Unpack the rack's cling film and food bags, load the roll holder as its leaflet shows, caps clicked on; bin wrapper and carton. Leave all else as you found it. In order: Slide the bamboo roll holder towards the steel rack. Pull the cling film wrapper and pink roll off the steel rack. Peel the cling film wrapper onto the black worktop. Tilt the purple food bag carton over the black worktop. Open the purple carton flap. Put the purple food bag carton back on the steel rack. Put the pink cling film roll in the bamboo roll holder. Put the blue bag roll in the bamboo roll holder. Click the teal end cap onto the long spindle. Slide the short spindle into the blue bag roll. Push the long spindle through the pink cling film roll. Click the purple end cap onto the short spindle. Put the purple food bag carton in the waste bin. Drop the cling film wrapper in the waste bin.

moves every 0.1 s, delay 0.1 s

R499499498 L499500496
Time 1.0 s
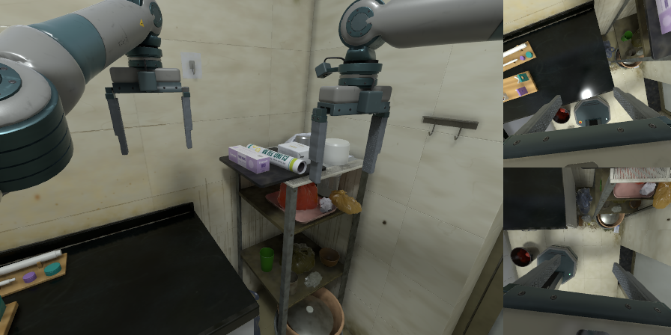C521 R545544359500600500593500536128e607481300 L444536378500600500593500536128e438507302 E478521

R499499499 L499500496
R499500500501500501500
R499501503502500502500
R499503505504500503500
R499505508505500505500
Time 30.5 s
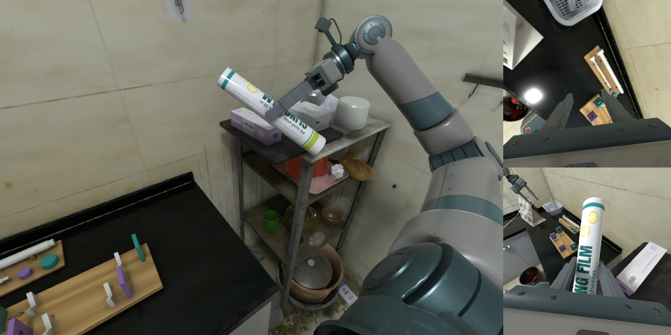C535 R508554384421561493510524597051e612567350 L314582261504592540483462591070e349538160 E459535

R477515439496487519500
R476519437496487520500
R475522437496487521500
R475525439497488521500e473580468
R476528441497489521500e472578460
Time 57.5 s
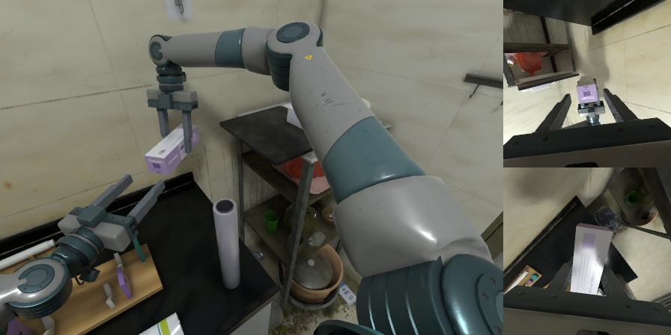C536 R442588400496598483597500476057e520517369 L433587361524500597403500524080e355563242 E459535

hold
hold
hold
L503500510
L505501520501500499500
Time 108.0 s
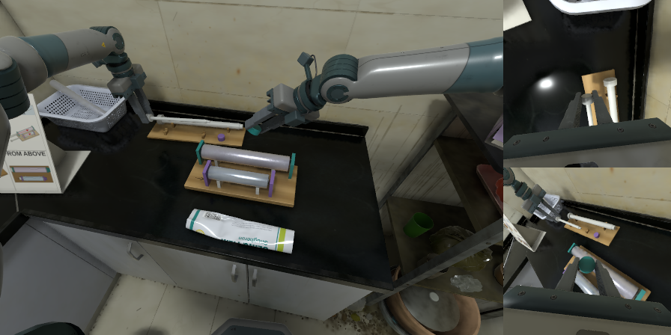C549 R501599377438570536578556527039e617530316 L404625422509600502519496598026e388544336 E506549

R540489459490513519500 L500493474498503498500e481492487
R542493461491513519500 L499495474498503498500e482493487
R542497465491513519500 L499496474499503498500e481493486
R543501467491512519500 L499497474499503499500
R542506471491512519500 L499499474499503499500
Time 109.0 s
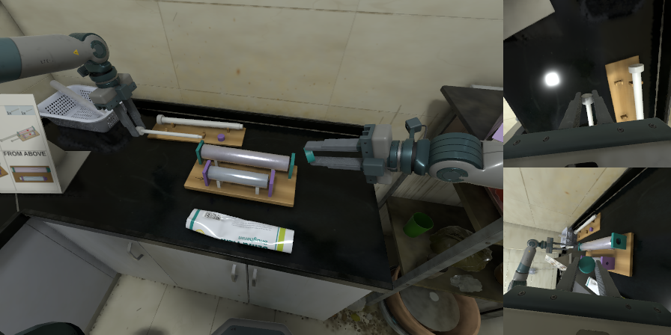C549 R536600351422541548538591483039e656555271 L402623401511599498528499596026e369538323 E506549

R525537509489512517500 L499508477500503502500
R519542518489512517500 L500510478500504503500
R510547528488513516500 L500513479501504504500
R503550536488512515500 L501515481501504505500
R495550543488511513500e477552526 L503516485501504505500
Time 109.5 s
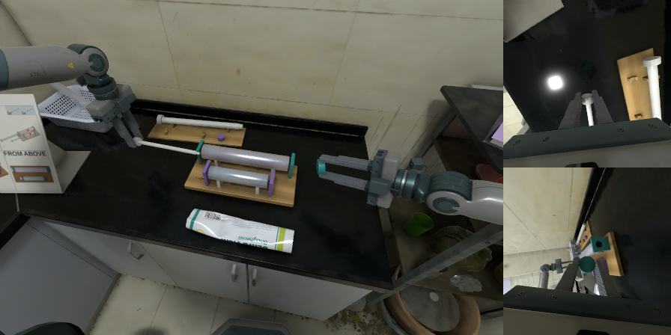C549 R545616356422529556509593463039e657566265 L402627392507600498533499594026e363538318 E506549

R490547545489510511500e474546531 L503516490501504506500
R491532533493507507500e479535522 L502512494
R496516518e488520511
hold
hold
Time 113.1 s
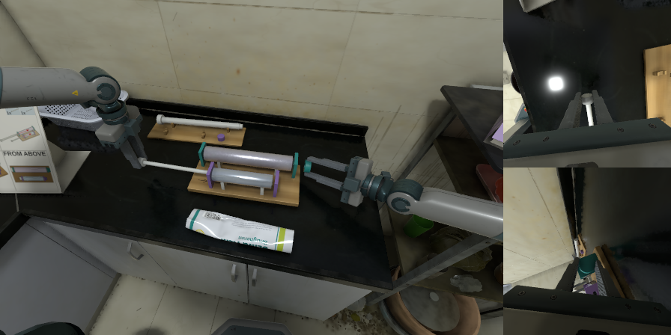C549 R542633371426526561490587451039e649584274 L408634375499600500519500598026e358537313 E506549

L490498487500495500500
L494498495500499500500
L499498506500504500500
R500499499 L502498514500508500500
L503499518500510501500e513498515
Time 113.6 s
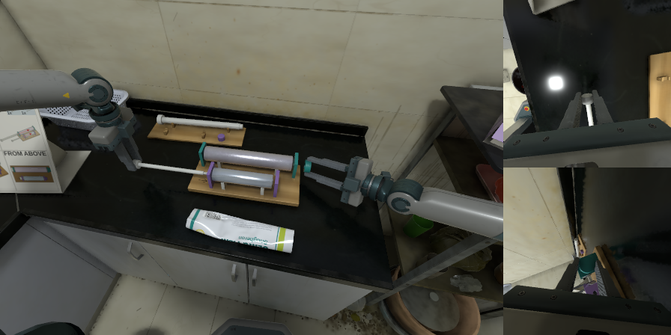C549 R543633372426526561490587451039e649584274 L405633374499600500517500598026e356538310 E506549

L504499518501510501500e514498516
L504499517501510500500e513497514
L505498511e510500511
L506498505e507499507
L509499500e506499506
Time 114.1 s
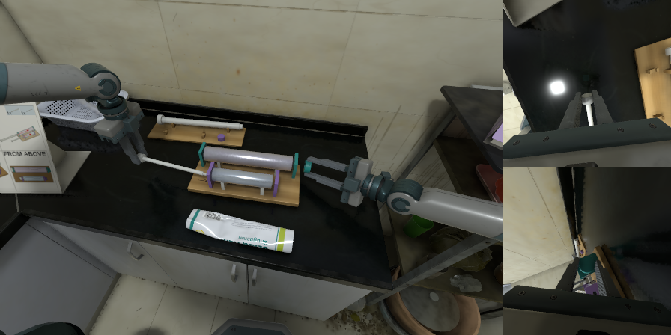C549 R542633371426526561490587451039e649584274 L407633380499600500530500595026e360537315 E506549

L511499497e506499506
L510499495e504499504
L509499494e503500503
L510498494e503500503
L510498494e503500503
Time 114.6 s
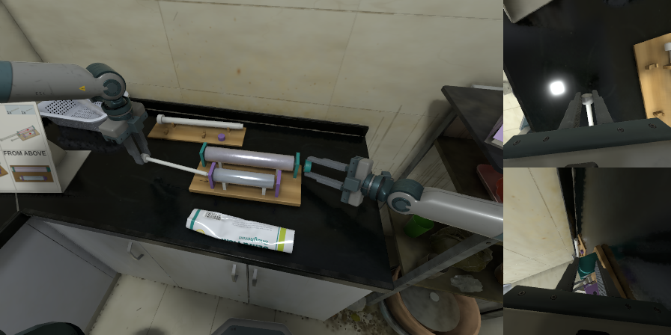C549 R543633371426526561490587451039e649584274 L410633380498600501530500595026e362536316 E506549

L508498491500497499500e500502501
L505498487500494499500
L502498483500491499500
L501498482500489499500
L500498482500489499500
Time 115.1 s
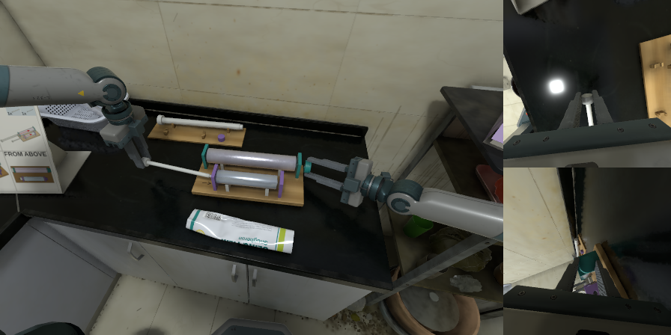C549 R543633371426526561490587451039e649584274 L411634375498600501524500597026e361537315 E506549

L500498483499489499500
L500499487
hold
L501499497
hold
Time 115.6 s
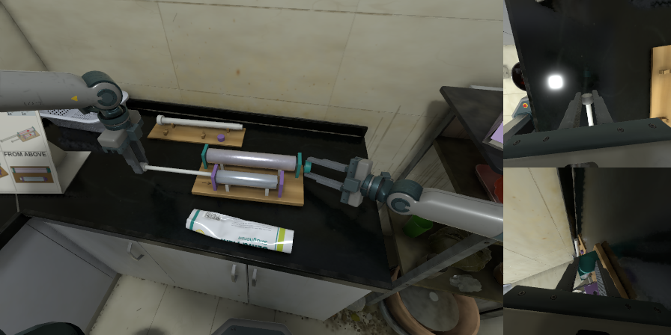C549 R542633372426526561490587451039e649584274 L411634370498600500513500599026e358537312 E506549

L501499499500500499500
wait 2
R507499498
R514499497
R514498498
hold
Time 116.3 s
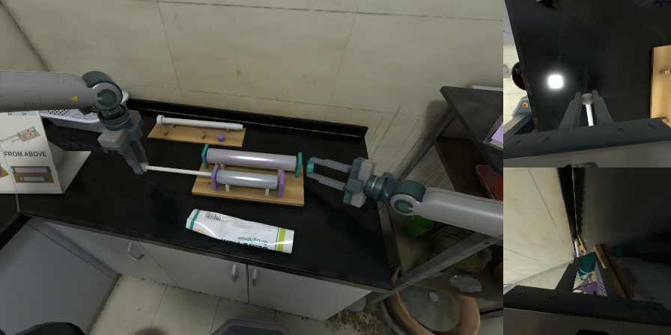C549 R545633371426526562490587451039e650581275 L411634370498600500513500599026e358537312 E506549

hold
hold
hold
L497499494500498499500
L493500489500497499500
L491501484500496499500
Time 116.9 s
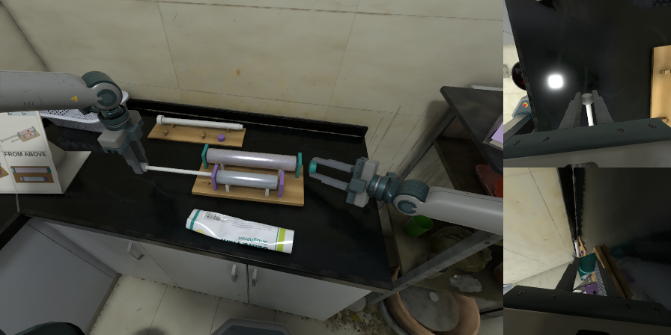C549 R546633371426526561490587451039e650578275 L411634370499600500513500599026e357537311 E506549

L491501485500496500500
L494501495500500500500
L498500506500505501500
L502500514500508501500
L504499517500510501500e513496515
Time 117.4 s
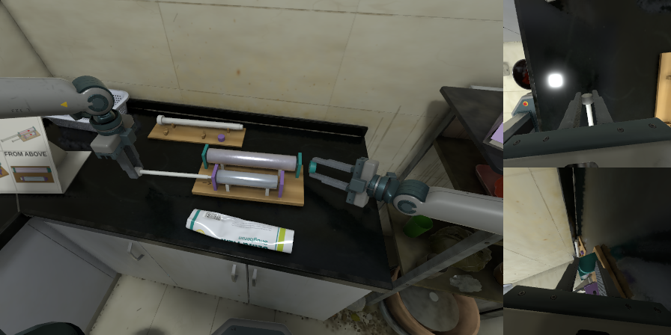C549 R546633371426526561490587451039e651578276 L408635367499600500511500599026e354538308 E506549

L503499518500510500500
L503498517501510500500
L504498512
L507498505
L510499501
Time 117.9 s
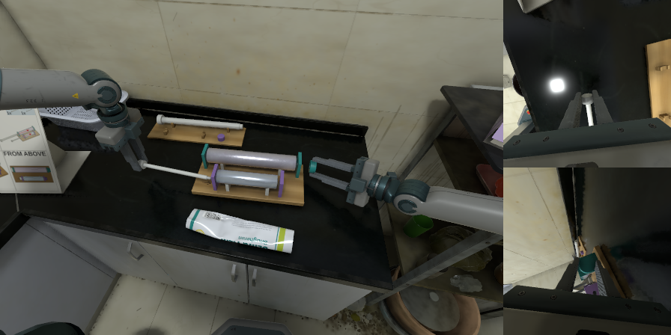C549 R546633371426526561490587451039e651578275 L409634374498600500524500597026e359537313 E506549

L511499498
L510499496
L510499494
L510498494
L511498495
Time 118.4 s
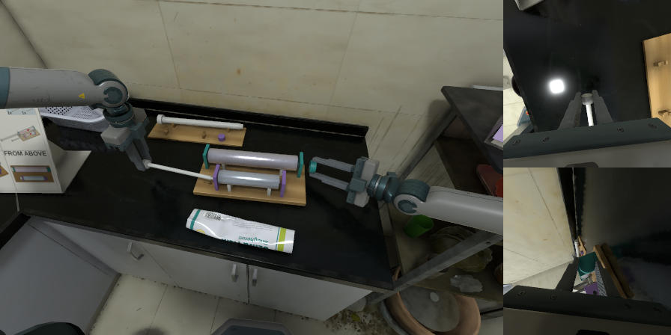C549 R547633371426526561490587451039e651578275 L412635374497600501525500597026e360537314 E506549

L509498492500497499500
L506498487500494499500
L503498483500491499500
L500498482500489499500
L500499482499489499500
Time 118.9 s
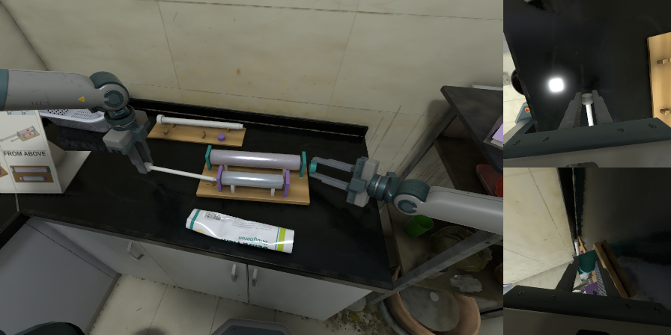C549 R546633371426526561490587451039e651578275 L414634370497600501521500598026e359537313 E506549

L501499483499489499500
L502499488
L504498493500495499500e501496500
Le502498502
hold
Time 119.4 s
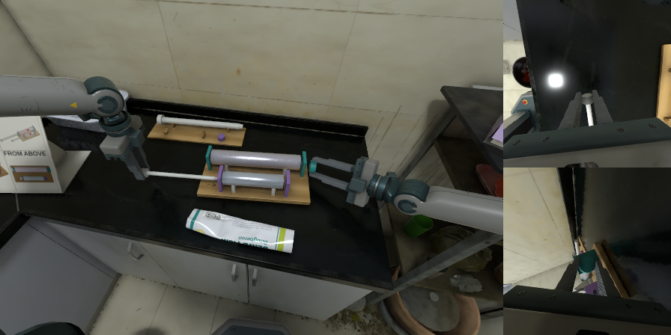C549 R547633371426526561490587451039e651578275 L414634365497600500509500600026e357537311 E506549

hold
hold
hold
R508499499
R514499499
R514499499
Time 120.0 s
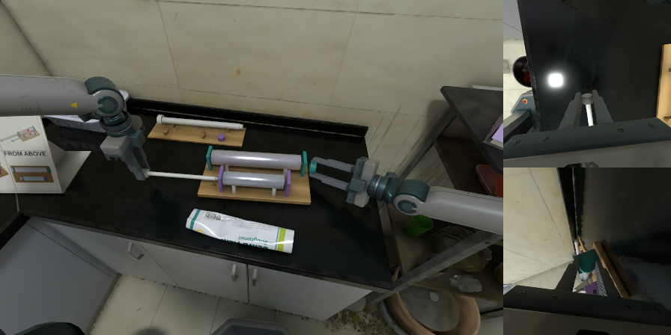C549 R547633371426526561490587451039e651577275 L414635365498600500509500600026e357536311 E506549

hold
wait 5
R501499499
hold
hold
R501499499
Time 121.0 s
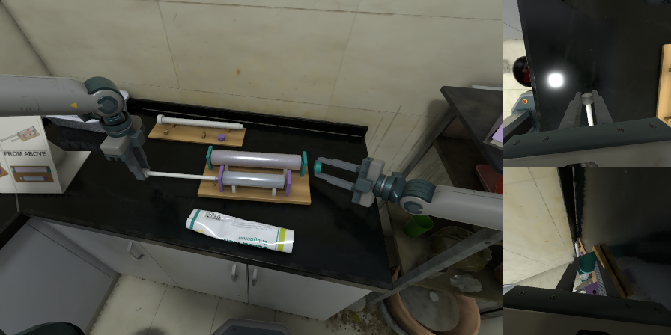C549 R551633371426526561490587451039e652573276 L414635365498600500509500600026e357536311 E506549

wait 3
L500499493500497499500
L498498488500495499500
L497498483500494499500
L495498482500494499500
L494498482500495500500e489508487
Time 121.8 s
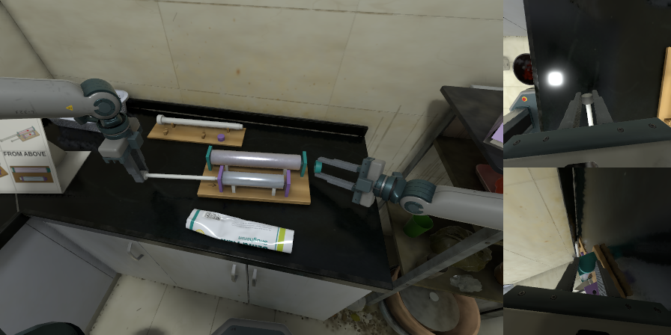C549 R551633371426526561490587451039e652573276 L413634362498600500504500600026e355537308 E506549

L494498484500495500500e491509489
L497499494499500500500e497507497
L500499505499504500500
L503499514500508500500
L505499518500510500500
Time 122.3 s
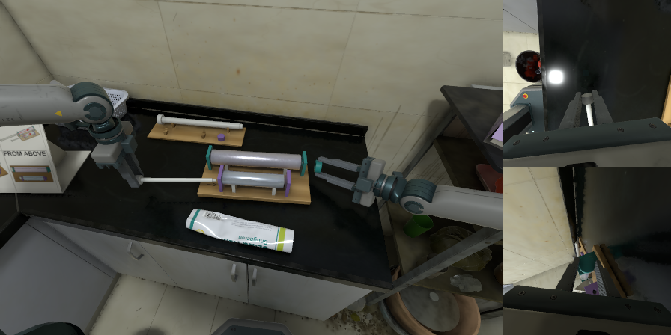C549 R551633371426526561490587451039e652573276 L412634358499600499501501600026e352539305 E506549

L505499519501510500500
L505499517501510500500
L505499512
L507499505
L509499501
